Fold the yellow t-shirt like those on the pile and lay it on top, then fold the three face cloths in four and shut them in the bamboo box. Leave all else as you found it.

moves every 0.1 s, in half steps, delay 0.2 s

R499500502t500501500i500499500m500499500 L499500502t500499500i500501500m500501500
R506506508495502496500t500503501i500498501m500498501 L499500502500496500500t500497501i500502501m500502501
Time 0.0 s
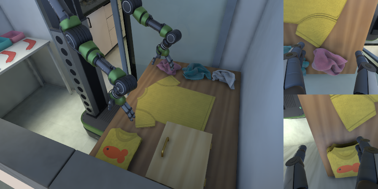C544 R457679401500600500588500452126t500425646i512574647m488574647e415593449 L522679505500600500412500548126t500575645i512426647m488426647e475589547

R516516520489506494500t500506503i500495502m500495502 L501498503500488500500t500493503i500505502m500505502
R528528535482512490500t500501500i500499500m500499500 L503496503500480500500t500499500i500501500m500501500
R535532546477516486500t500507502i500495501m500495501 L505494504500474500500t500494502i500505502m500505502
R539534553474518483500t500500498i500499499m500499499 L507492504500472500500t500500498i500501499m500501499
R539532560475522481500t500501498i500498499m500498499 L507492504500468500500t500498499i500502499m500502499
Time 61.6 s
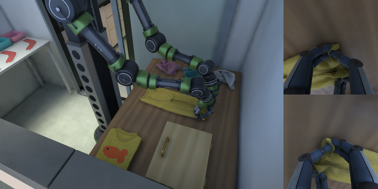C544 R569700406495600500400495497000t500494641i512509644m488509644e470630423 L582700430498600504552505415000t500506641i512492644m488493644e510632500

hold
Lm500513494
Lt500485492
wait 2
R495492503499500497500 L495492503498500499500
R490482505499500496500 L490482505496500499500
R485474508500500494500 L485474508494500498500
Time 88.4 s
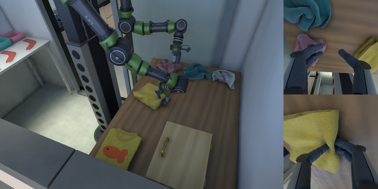C544 R515698441481596519569527432006t500489642i512513644m488513644e465604428 L543673499499600500460500408039t500529646i512472647m488472647e466614532

Rt500505499i500495499m500496499
Rt500505499
Rt500505498i500495498m500496499
Rt500505498i500494498m500495499
hold
hold
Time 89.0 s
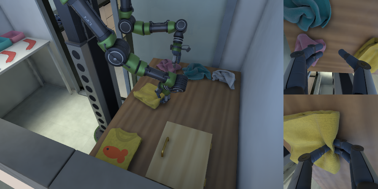C544 R514698442481597519569526432001t500492643i512510645m488510645e463605428 L543673499499600500460500408039t500529646i512472647m488472647e466614532

Rt500506498
hold
Rm500495499
hold
Ri500494498
hold
Rt500507497m500495498
Ri500493498
hold
R497500501498500499500
R497496501494500494500m500494498
R497490501487500487500
R495486503484500484500
R495480503483500482500
R495476503481500481500
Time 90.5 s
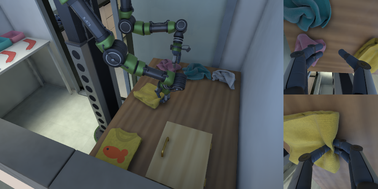C544 R514697442486598514570520431001t500492643i512510645m488509645e457607430 L543673499499600500460500408039t500529646i512472647m488472647e466614532

R495472503481500481500
R493470502478500478500
R492468504477498475500
R491464503475496473500
R490460505474496472500
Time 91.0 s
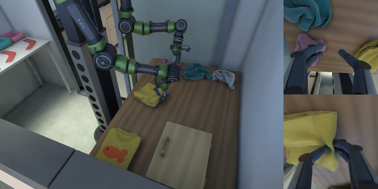C544 R514691442499600501572501430000t500492643i512510645m488509645e444612432 L543673499499600500460500408039t500529646i512472647m488472647e466614532

R488456504474496472500
R488454504474494472500
R486448504476490471500
R484444503476486471500
R484440503478482471500
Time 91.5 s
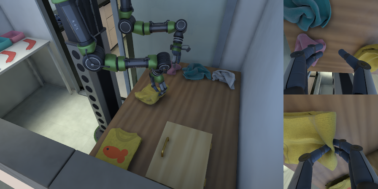C544 R512683442518597484572476435000t500492642i512510645m488509645e429614434 L543673499499600500460500408039t500529646i512472647m488472647e466614532

R482438502478480471500
R482436502478478471500
R483436501480476472500
R484438499481472475500
R484438497485468476500
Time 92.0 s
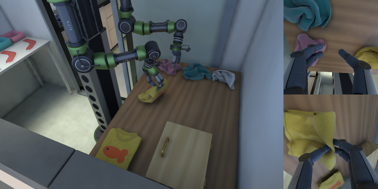C544 R510670443539588474573453450000t500493642i512510645m488509645e416614432 L543673499499600500460500408039t500529646i512472647m488472647e466614532

R485438495486464478500
R485440493488462479500
R486444491488462479500
R486448487487460481500
R486454485488458485500
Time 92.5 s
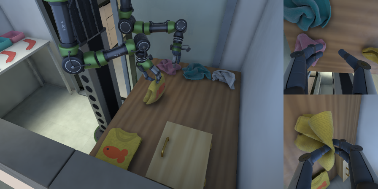C544 R507658442557579478574439471000t500493642i512510645m488509645e405613429 L543673499499600500460500408039t500529646i512472647m488472647e466614532

R487456481489456490500
R488460479487454494500
R489464475486452497500
R488466473486452497500
R489470469488452498500
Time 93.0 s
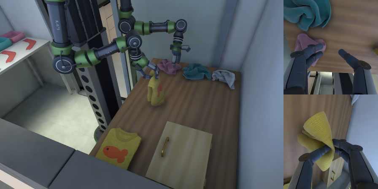C544 R505649438567573490574432498000t500493642i512510645m488509645e397611429 L543673499499600500460500408039t500529646i512472647m488472647e466614532

R488474466488452498500
R489478465487452500500
R487480462484454505500
R486484459482458511500
R485486457478460514500
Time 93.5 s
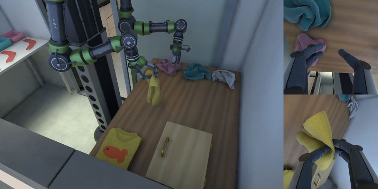C544 R503644432568573506569433527000t500493642i512510645m488509645e393610433 L543673499499600500460500408039t500529646i512472647m488472647e466614532

R486488453478460516500
R483490450477460518500
R484490448477460518500
R480492447477460518500
R478494446477460518500
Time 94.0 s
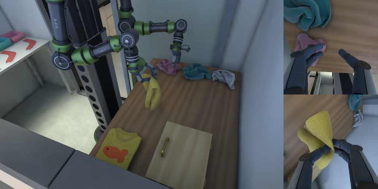C544 R500642424558581513564446554000t500493642i512510645m488508645e397611436 L543673499499600500460500408039t500529646i512472647m488472647e466614532

R476496446479464518500
R472500446479466518500
R469500447479470518500
R467500447479470518500
R464500445481472519500
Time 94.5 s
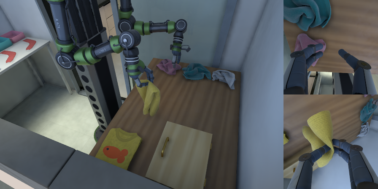C544 R496641413544589513554461575000t500493642i512510645m488508645e401612438 L543673499499600500460500408039t500529646i512472647m488472647e466614532

R465500448482474517500
R472502463487480513500
R484502480
hold
hold
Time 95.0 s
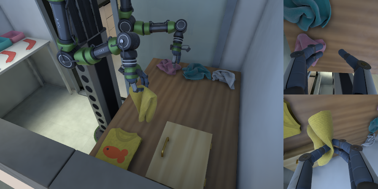C544 R490641405534594510544475586000t500493642i512510645m488508645e401612440 L543673499499600500460500408039t500529646i512472647m488472647e466614532

hold
hold
hold
hold
hold
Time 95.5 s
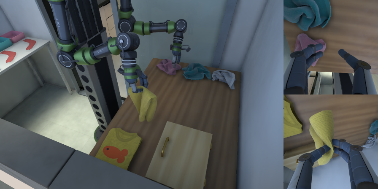C544 R490641404533594510544475586000t500493642i512510645m488508645e401612440 L543673499499600500460500408039t500529646i512472647m488472647e466614532

hold
hold
hold
hold
hold
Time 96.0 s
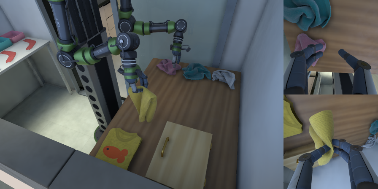C544 R490641404533594510544475586000t500493642i512510645m488508645e401612440 L543673499499600500460500408039t500529646i512472647m488472647e466614532

hold
hold
hold
hold
hold
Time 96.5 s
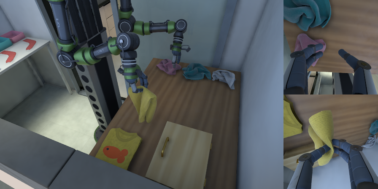C544 R490641404533594510544475586000t500493642i512510645m488508645e401612440 L543673499499600500460500408039t500529646i512472647m488472647e466614532

hold
hold
hold
hold
hold
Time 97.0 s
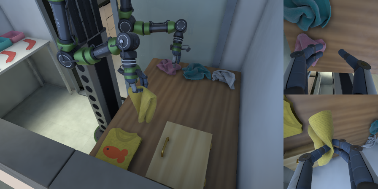C544 R490641404533594510544475586000t500493642i512510645m488508645e401612440 L543673499499600500460500408039t500529646i512472647m488472647e466614532

hold
hold
hold
hold
hold
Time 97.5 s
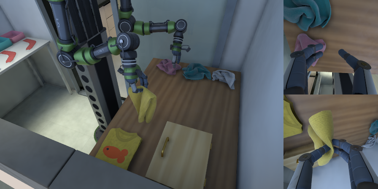C544 R490641404533594510544475586000t500493642i512510645m488508645e401612440 L543673499499600500460500408039t500529646i512472647m488472647e466614532

hold
hold
hold
hold
hold
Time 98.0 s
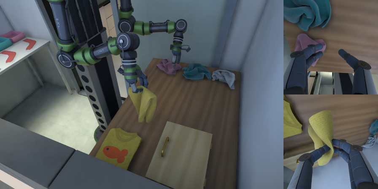C544 R490641404533594510544475586000t500493642i512510645m488508645e401612440 L543673499499600500460500408039t500529646i512472647m488472647e466614532

hold
hold
hold
hold
hold
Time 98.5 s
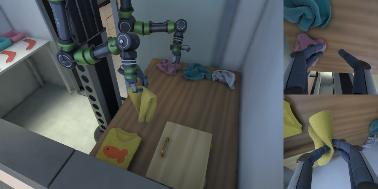C544 R490641404533594510544475586000t500493642i512510645m488508645e401612440 L543673499499600500460500408039t500529646i512472647m488472647e466614532

hold
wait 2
R495496496490500505500
R490492492482500509500
R487490489475500513500
R486490487473498516500
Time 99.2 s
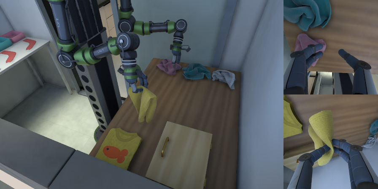C544 R489641404532594508544477587000t500493642i512510645m488508645e401612440 L543673499499600500460500408039t500529646i512472647m488472647e466614532

R484490486471498516500
R482488483471498516500
R480488485471498516500
R478490484471498516500
R478490484471498518500
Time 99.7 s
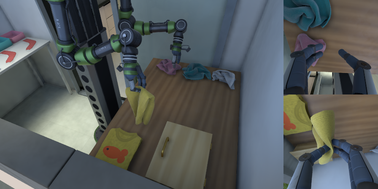C544 R486638401523597491545498589000t500493642i512510645m488508645e401612437 L543673499499600500460500408039t500529646i512472647m488472647e466614532

R479492482471500518500t500507498
R477490482471500518500
R477492482473500518500
R474492478473500518500t500507497i500492497m500494498
R472492478473502518500
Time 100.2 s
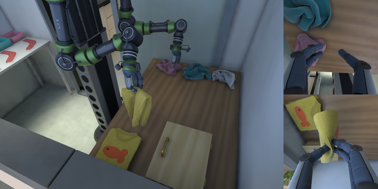C544 R482636397512596473543520588000t500493643i512510645m488509645e401612435 L543673499499600500460500408039t500529646i512472647m488472647e466614532

R470492477472502520500
R471492480472502520500
R471494480472502520500
R473494480475500519500
R475496481477500520500
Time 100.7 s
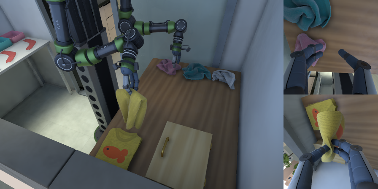C544 R476634392500590456540540582000t500493643i512509645m488508645e400611434 L543673499499600500460500408039t500529646i512472647m488472647e466614532

R476496483477500518500
R478496484478500516500
R479496487480500516500
R479498487480498514500
R480498489480498514500
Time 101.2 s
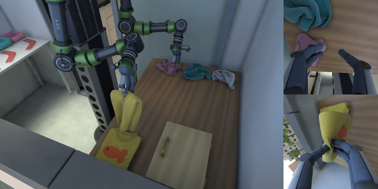C544 R471633389489581443534557575000t500493643i512509645m488508645e398611433 L543673499499600500460500408039t500529646i512472647m488472647e466614532

R480498489480498514500
R484498490480500514500
R487500494485500512500
hold
hold
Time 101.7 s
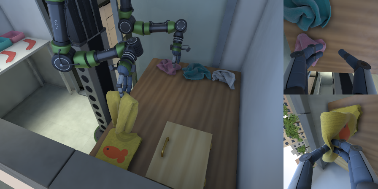C544 R468632386482572433527569567000t500493643i512509645m488508645e397611432 L543673499499600500460500408039t500529646i512472647m488472647e466614532

hold
hold
R500502500
hold
hold
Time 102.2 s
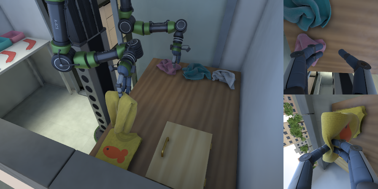C544 R467632386481570431526571565000t500493643i512509645m488508645e397611432 L543673499499600500460500408039t500529646i512472647m488472647e466614532

hold
hold
hold
hold
hold
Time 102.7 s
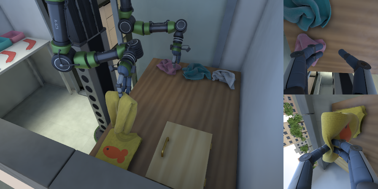C544 R467632386481570431526571565000t500493643i512509645m488508645e397611432 L543673499499600500460500408039t500529646i512472647m488472647e466614532

hold
hold
hold
hold
hold
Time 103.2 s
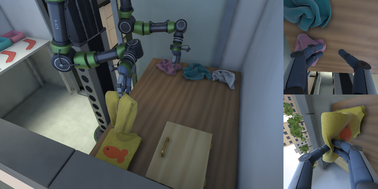C544 R467632386481570431526571565000t500493643i512509645m488508645e397611432 L543673499499600500460500408039t500529646i512472647m488472647e466614532

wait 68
R503502503509500492500
R509504505517498487500
R512504508523498480500
R515504511526498479500
R516504514527498477500
R516504516529498478500
R514504520529498478500
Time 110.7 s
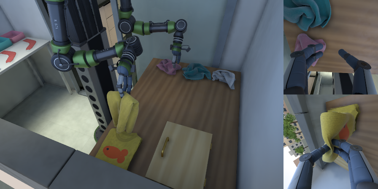C544 R469632387488579440532560573000t500493643i512509645m488508645e396611433 L543673499499600500460500408039t500529646i512472647m488472647e466614532

R514504522529498478500
R515504524529498478500
R515506524529498478500
R514506526530496479500
R514506528534494480500t500508497
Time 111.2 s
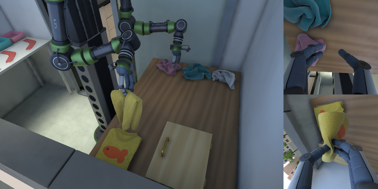C544 R473633391501590456538541583000t500493643i512509645m488509645e395610434 L543673499499600500460500408039t500529646i512472647m488472647e466614532

R514506532537492479500
R516506535537490479500
R516506539537490479500m500493497
R516506541539490479500
R517508544538490481500i500491497
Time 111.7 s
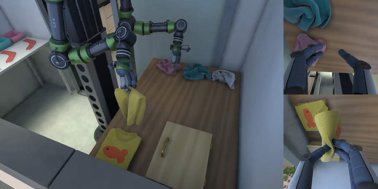C544 R476635397516596477538515591000t500494643i512510646m488509646e392609437 L543673499499600500460500408039t500529646i512472647m488472647e466614532

R516508546539490479500
R518508548539490479500
R518508548539490479500
R519508551537492485500m500492497
R520508553537492489500
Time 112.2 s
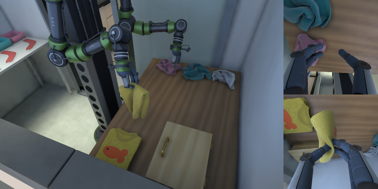C544 R480636407529596503532487594000t500494643i512509646m488509646e390608442 L543673499499600500460500408039t500529646i512472647m488472647e466614532

R521508556538492494500
R523508558537492496500t500508497
R522508560537492498500
R521510564537494498500
R520510566537494498500t500508496i500491496
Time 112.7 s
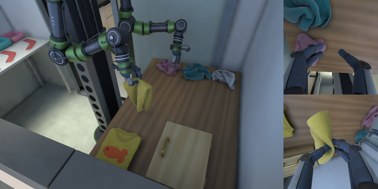C544 R484637417534590528526463589000t500494643i512509646m488509646e393609443 L543673499499600500460500408039t500529646i512472647m488472647e466614532

R520510566537494496500
R520510566537492496500
R520512566535492497500
R521514568530494499500
R522514571523496501500
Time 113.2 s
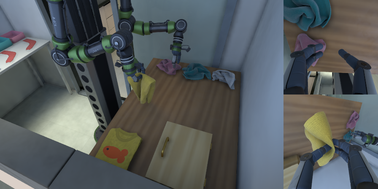C544 R488639430534580550521442579000t500494643i512509646m488509646e395610442 L543673499499600500460500408039t500529646i512472647m488472647e466614532

R523516575518498502500
R524518578516498503500
R523520575515500505500
R521520570515500505500
R517522556515500505500
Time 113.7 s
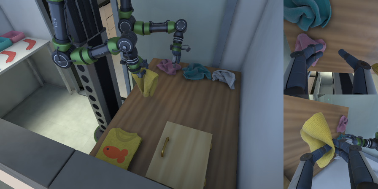C544 R493641445532572562520431570000t500494643i512509646m488509646e397611437 L543673499499600500460500408039t500529646i512472647m488472647e466614532

R511522542513500504500
R507526523509500505500
R500528506504500506500
R496532492
R492534485499500504500
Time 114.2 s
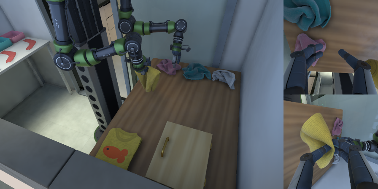C544 R496645454530568567523427564000t500494643i512509646m488509646e399611435 L543673499499600500460500408039t500529646i512472647m488472647e466614532

R490536480498500506500
R487536475498500506500
R488536473496500505500
R487536470
R487536470495500503500
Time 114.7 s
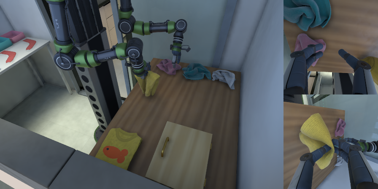C544 R495651451527569567525427564000t500494643i512509646m488509646e399611436 L543673499499600500460500408039t500529646i512472647m488472647e466614532

R486536468495500503500
R483536463495500503500
R482536460495500503500
R481536456493500502500
R479536455
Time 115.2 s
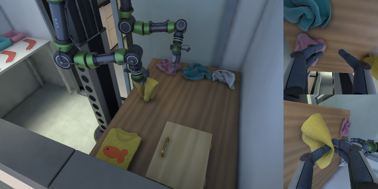C544 R492658445526571565526430566000t500494643i512509646m488509646e398611439 L543673499499600500460500408039t500529646i512472647m488472647e466614532

R481536451493500502500
R480534453
R485526463
hold
R494508492
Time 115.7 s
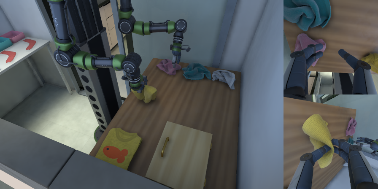C544 R488665436525574563527432569000t500494643i512509646m488509646e398611442 L543673499499600500460500408039t500529646i512472647m488472647e466614532

hold
hold
hold
hold
R494512487497500501500
R489522475
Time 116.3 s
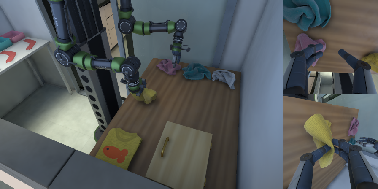C544 R487666434525574562527433569000t500494643i512509646m488509646e398611442 L543673499499600500460500408039t500529646i512472647m488472647e466614532

R486532466497500501500
R486534461497500501500
R484534461496500501500
R483534463495500503500
R483534463495500503500
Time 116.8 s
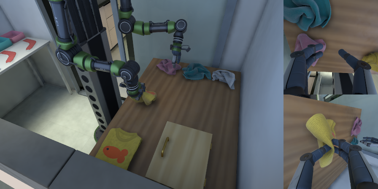C544 R485671428524575561528434570000t500494643i512509646m488509646e399611444 L543673499499600500460500408039t500529646i512472647m488472647e466614532

R484534465495500503500
R485534463
R484534465496500501500
R486532466495500503500
R486532468493500502500
